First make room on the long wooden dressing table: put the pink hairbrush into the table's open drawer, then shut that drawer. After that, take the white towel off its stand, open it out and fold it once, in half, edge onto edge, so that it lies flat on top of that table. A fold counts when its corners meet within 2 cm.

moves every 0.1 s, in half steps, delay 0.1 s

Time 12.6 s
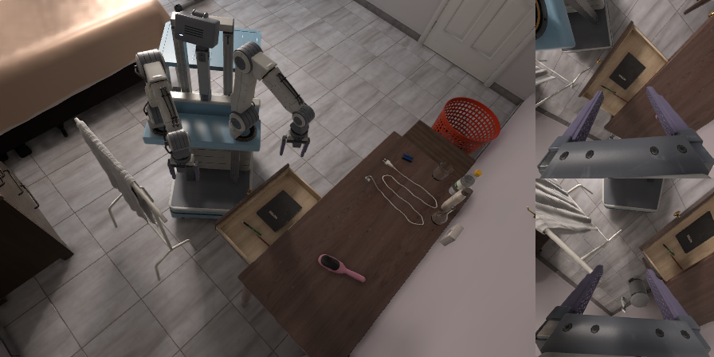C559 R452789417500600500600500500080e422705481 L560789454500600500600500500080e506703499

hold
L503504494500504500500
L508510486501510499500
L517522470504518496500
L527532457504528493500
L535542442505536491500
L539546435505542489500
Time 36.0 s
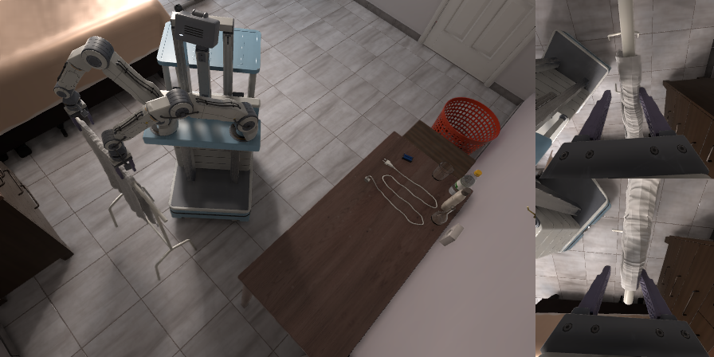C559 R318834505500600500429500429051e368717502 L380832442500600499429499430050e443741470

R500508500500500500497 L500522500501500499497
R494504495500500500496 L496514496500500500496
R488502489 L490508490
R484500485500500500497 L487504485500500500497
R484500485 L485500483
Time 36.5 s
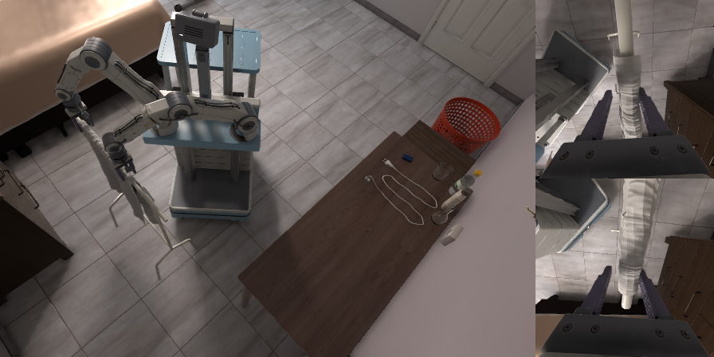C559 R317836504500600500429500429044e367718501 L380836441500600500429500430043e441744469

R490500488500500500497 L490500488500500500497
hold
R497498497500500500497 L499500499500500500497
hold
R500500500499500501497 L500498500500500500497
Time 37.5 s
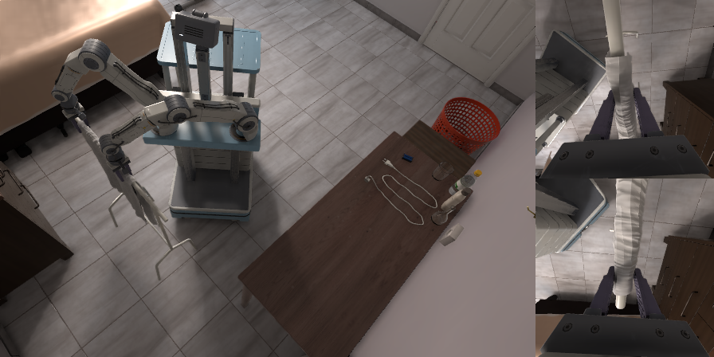C559 R315836502500600500429500429032e366718500 L378836439500600500429500430031e440746469

R500500500500500500497 L500500500500500500497
hold
R500500500500500500497 L499500499500500500497
hold
R500500500500500500497 L500500500500500500497
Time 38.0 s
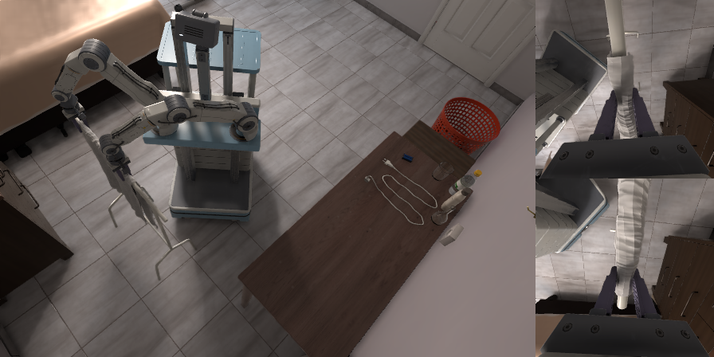C559 R315836502500600500429500429024e366718500 L378836439500600500429500430024e440746469

hold
hold
hold
hold
R500498500 L500498500
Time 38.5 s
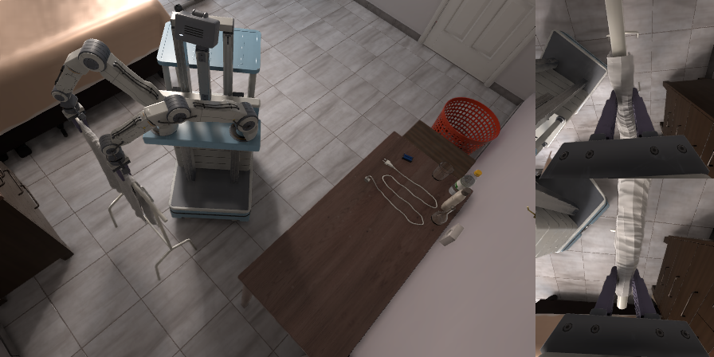C559 R315836502500600500429500429024e366718500 L378836439500600500429500430023e440746469

R500490500 L500490500
R500482500 L500482500
R500474500 L499474499
R500470500 L499468499
R500472500 L500470500
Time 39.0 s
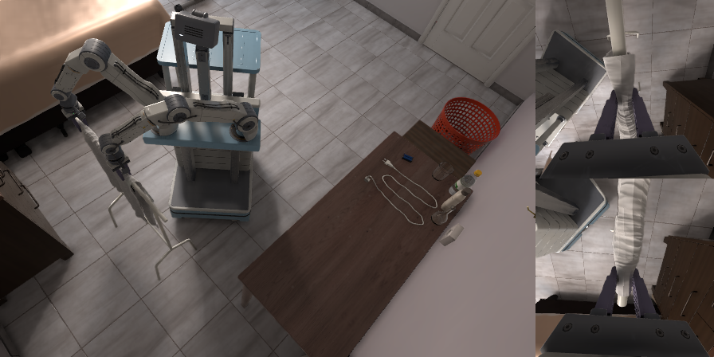C559 R315833502500600500429500429023e368717500 L378834439501600500429500430023e441746469

R500474500 L500472500
R500478500 L500474500
R500482500 L500476500
R500482500 L500480500
R500484500 L500484500
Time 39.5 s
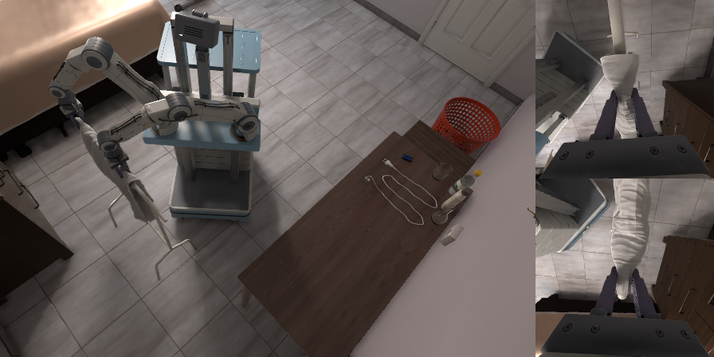C559 R315829502500600500429500429023e370716500 L378829439500600500429500430023e442744469

R500484500 L500488500
R500486500 L500488500
R500488500500502500497 L500490500500500500497
R501488501 L500490500
R501488501500500500497 L500488500500500500497
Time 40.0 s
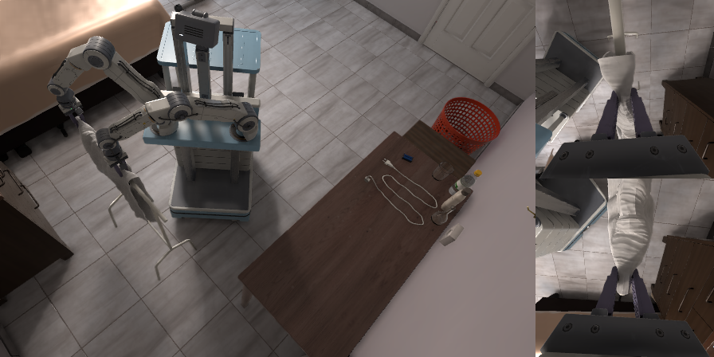C559 R315826502500600500429500429020e371715500 L378826439500600500429500430019e442743469

R501488501 L500488500
R500492500500500500497 L500492500500500500497
R500496500
R500500500500500500497 L501500501500500500497
R500500500
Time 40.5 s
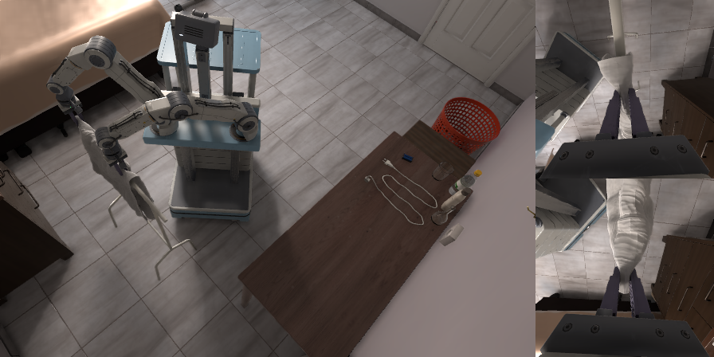C559 R315825502500600500429500430014e372714500 L378825439500600500429500430014e442743469

R500500500500500500497 L500500500500500500497
hold
L500500500
hold
hold
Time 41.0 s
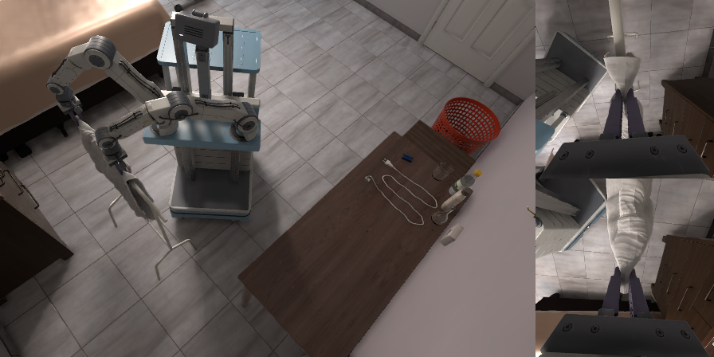C559 R315825502500600500429500430012e372714500 L378825439500600500429500430007e442743469

hold
hold
hold
hold
hold
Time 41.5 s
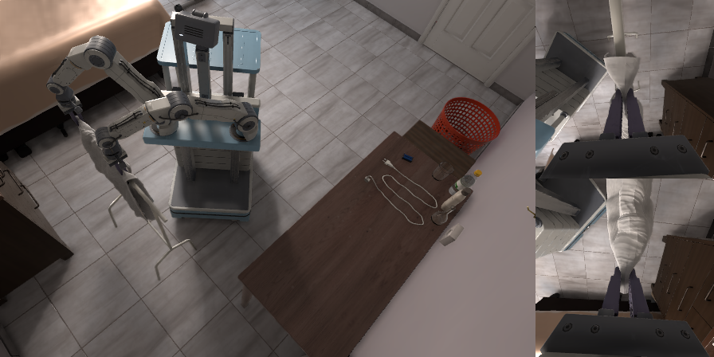C559 R315825502500600500429500430012e372714500 L378825439500600500429500430007e442743469

hold
hold
hold
R500496500500500500494 L500496500
R500480500499500499494 L500480500
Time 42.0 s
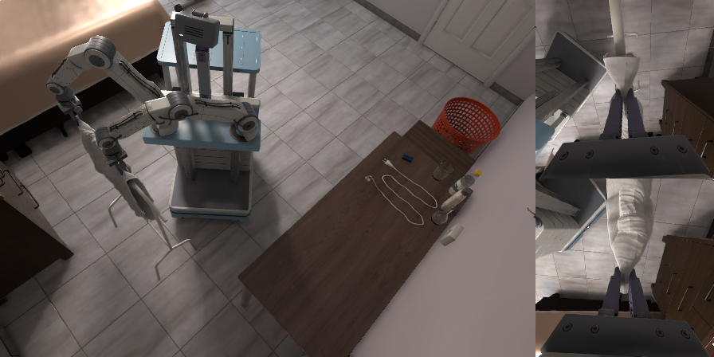C559 R315825502500600500429500430011e372714500 L378825439500600500429500430007e442743469

R500458500 L500460500501500499500
R500430500 L500430500
R500406500 L503406500
R503392497500500497500 L503390497
R507384493 L507384493497500500500
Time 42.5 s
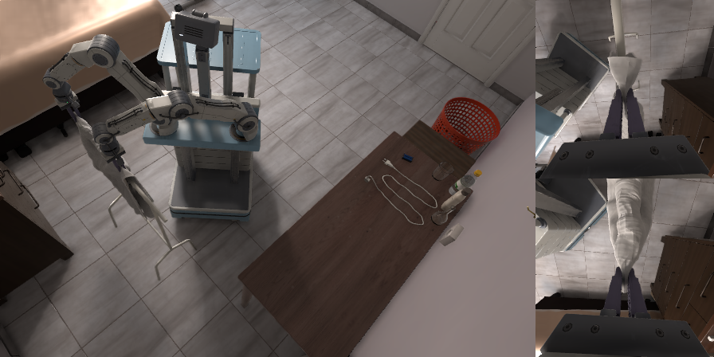C559 R315816502500600500429500430008e377712500 L378816439501600500429501430007e443741470

R512380484497500494500 L512380484494500500500
R518378475494500495500 L520378472490502499500
R526376464491500492500 L527376460486502500500
R530376454488500489500 L534376449480502501500
R535376445487500488500 L539376441476502502500
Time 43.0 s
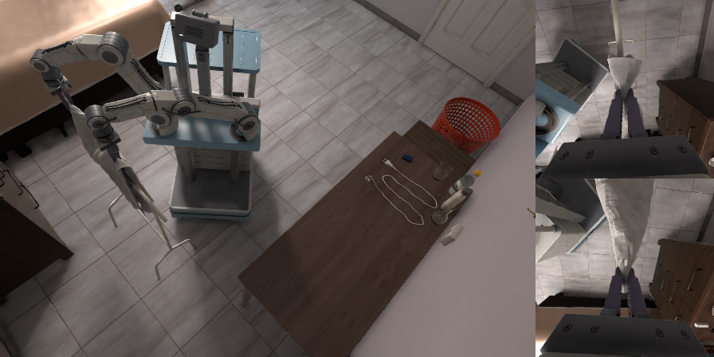C559 R318789497504600496429500430008e388707499 L381789434501600494428496430007e446737470

R538376442484502488500 L542376438473502502500
R541376439484502491500 L545376435469502504500
R541376439481502493500 L545376435466504504500
R545380435481502496500 L549378433463504504500
R550384432481504496500 L554384428463506501500
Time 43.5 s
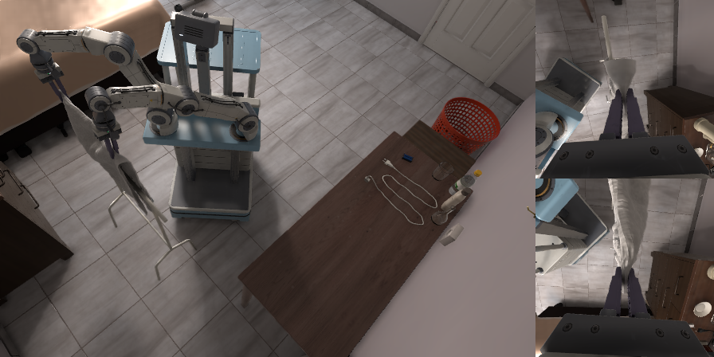C559 R326764485510598486428497430008e393706498 L389764422498597474427481434007e450733469

R561394426483502495500 L567394420465504497500
R573408420484502493500 L577408413466504493500
R585430415486500489500 L588428410470500485500
R595448411487500485500 L598446405475498480500
R602470409490498482500 L605468403481494474500
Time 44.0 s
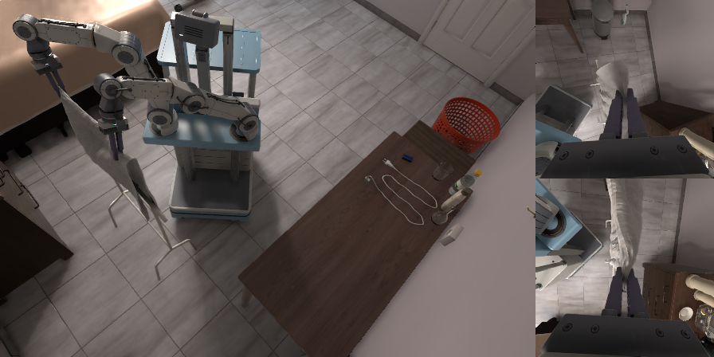C559 R337746471513596476427493432006e399704497 L402746407499589454425469441007e455728468

R606486408491496480500 L610484403488492472500
R610498409494496480500 L615496405491490472500
R612504410494494480500 L615504407493488472500
R612508410494496483500 L615508407495488473500
R612508410492496485500 L615508407494490475500
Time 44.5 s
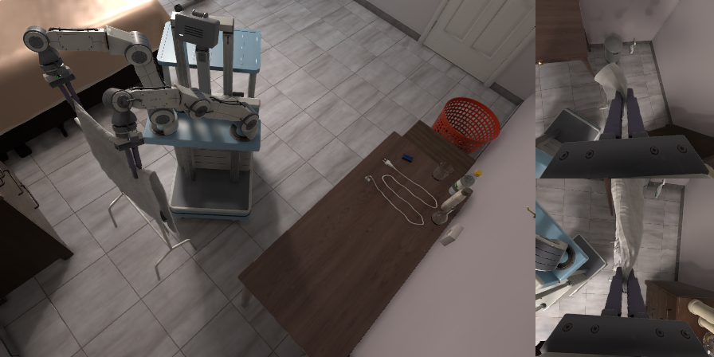C559 R359742453525592471428498431006e409703497 L424742387518583447423478440007e460729461

R610510412493496487500 L613508406495492476500
R610510412491498489500 L613508409494492478500
R609508410488498489500 L612508407494492480500
R609508410487500490500 L613508409494494480500
R610508412486500492500 L613506409492494482500
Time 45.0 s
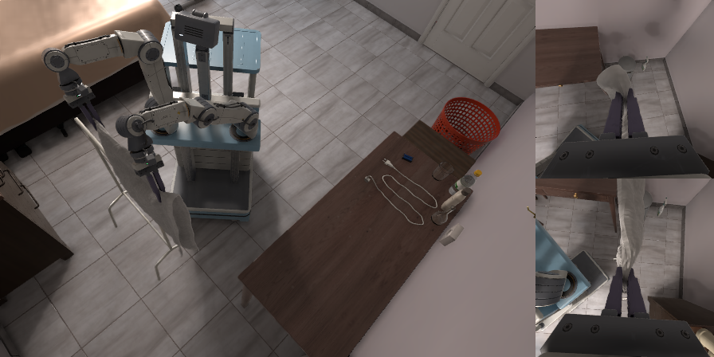C559 R383744433534588467430500429006e417703502 L449744366535576446425489435007e468731450

R612510413486502489500 L612508407492496482500
R613510414486504489500 L612508407491498483500
R618510416485504486500 L612508407488500483500
R621510418487506485500 L610510409488502483500
R622510420485506483500 L609508410487502485500
